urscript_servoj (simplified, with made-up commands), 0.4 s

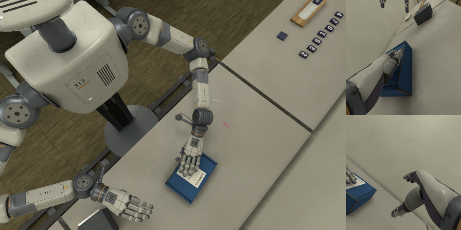R joints 47 72 -90 126 -57 -42 120, 500 -192 191, 68 30 -67, 61 27 74, 96, tips 15 -12 123, 21 106 124, 4 106 125, -12 107 122, -28 104 102. L joints 27 42 -53 100 -110 38 148, 493 87 35, 11 -22 -97, -43 87 -25, 30, tips 56 -104 74, 27 -143 97, 4 -154 101, -18 -145 97, -40 -123 85. Torso joints 768. Base. Camera 550 -53 1013, -24 23 -94, 72 70 -2
right: servoj([0.8138, 1.2495, -1.5648, 2.2037, -0.9955, -0.7264, 2.0910])
right: rq_move(0)
right: set_thumb([0.015, -0.012, 0.123])
right: set_index([0.021, 0.106, 0.124])
right: set_middle([0.004, 0.106, 0.125])
right: set_ring([-0.012, 0.107, 0.122])
right: set_little([-0.028, 0.104, 0.102])
left: servoj([0.4733, 0.7274, -0.9231, 1.7381, -1.9146, 0.6605, 2.5905])
left: rq_move(176)
left: set_thumb([0.056, -0.104, 0.074])
left: set_index([0.027, -0.143, 0.097])
left: set_middle([0.004, -0.154, 0.101])
left: set_ring([-0.018, -0.145, 0.097])
left: set_little([-0.040, -0.123, 0.085])
set_torso([0.768])
set_base([0.000, 0.000, 0.0000])

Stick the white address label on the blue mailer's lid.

right: servoj([0.8144, 1.2490, -1.5649, 2.2048, -0.9937, -0.7271, 2.0886])
left: servoj([0.4542, 0.8161, -0.8860, 1.7728, -1.8112, 0.6678, 2.5195])
left: rq_move(178)
left: set_thumb([0.056, -0.104, 0.075])
left: set_middle([0.005, -0.153, 0.103])
left: set_ring([-0.018, -0.144, 0.097])
set_base([0.000, 0.000, -0.0001])
